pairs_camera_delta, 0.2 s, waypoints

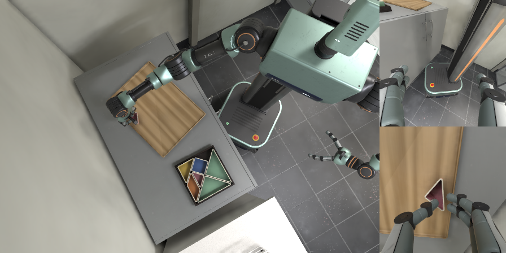R -308 -47 1343, 1 16 99, -59 80 -12, 15, tips 0 -16 145, 12 15 146, -12 15 147. L 672 94 1349, -64 -47 62, 59 -81 0, 126, tips 0 75 145, 12 -74 147, -12 -74 147. Base. Camera 1393, 0 -17 -99

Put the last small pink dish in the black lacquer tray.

R: position x=+0 y=+0 z=+3 rotation rx=+0.1 ry=-0.3 rz=+0.0 grip=+1 index index_x=+0 index_y=+0 index_z=+0 middle middle_x=+0 middle_y=+0 middle_z=+0 | L: position x=+0 y=+0 z=+0 | base forward=+0 left=+0 turn_left=+0.0
